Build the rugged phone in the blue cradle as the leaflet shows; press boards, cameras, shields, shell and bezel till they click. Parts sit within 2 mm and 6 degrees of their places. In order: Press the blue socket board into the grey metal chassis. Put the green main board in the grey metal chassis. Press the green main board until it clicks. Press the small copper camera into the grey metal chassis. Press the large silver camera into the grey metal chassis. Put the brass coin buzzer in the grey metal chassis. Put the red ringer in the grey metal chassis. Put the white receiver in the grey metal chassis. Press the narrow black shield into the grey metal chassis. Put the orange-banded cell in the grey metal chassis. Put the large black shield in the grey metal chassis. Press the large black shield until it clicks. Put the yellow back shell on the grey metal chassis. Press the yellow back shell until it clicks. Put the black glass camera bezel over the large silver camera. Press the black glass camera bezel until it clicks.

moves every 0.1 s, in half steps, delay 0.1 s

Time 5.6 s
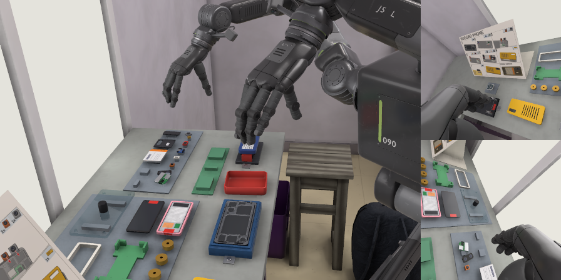C526 R476610540500600500416500445093t515488623i519606624m504586623r487592623l472599605e561560596 L516579422500600500584500555096t515512623i521394624m504394625r487393622l472396602e594554384

Ri498500500m502481467r502475452l504461454
Rl501488464
Rm500499493l501500485
Rm500500496l501500497
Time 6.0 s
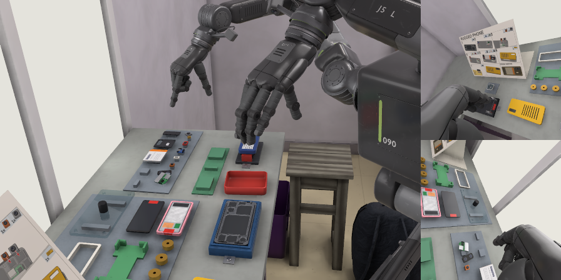C526 R476610540500600500416500445072t515488623i516605624m506544579r490540568l478539566e561560596 L516579422500600500584500555096t515512623i521394624m504394625r487393622l472396602e594554384

Rr500500499l501500498
R503500503500502500500
R506502508499504499500l500500498e503514508
R508506515500506497500l500500498e505526515
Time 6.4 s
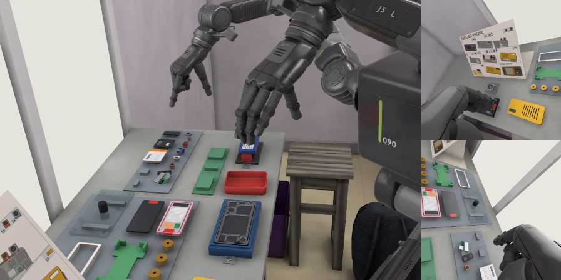C526 R476611540500600500416500446072t515488623i516605624m506544575r490540566l479539562e561560596 L516579422500600500584500555096t515512623i521394624m504394625r487393622l472396602e594554384

R508512521498508496500e505536521
R508516527498512496500e505542524
R511520529497514494500e505550527
R512524528498516493500e503558527
